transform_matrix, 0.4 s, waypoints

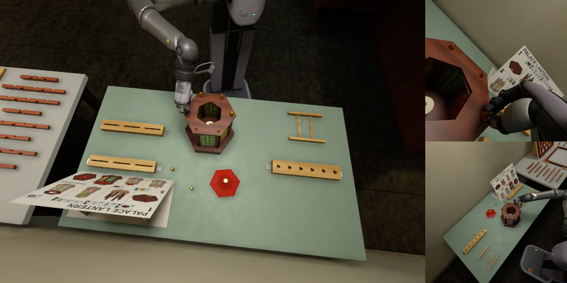R 513 -313 231, 1 1 -100, 91 -42 1, 4, tips 13 31 104, 20 46 105, 6 50 106, -9 34 53. Base. Camera 902 -283 865, -35 6 -93, 15 99 1
matrix: 0.415 0.910 0.013 0.513 0.910 -0.415 0.007 -0.313 0.012 0.009 -1.000 0.231; gripper: 0.004; thumb: 0.013 0.031 0.104; index: 0.020 0.046 0.105; middle: 0.006 0.050 0.106; ring: -0.009 0.034 0.053
base: 0.000 0.000 0.000

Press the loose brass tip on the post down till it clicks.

matrix: 0.415 0.910 0.005 0.514 0.910 -0.415 0.007 -0.314 0.009 0.001 -1.000 0.263; gripper: 0.013; thumb: 0.013 0.026 0.105; index: 0.020 0.052 0.105; middle: 0.006 0.055 0.106; ring: -0.009 0.034 0.054
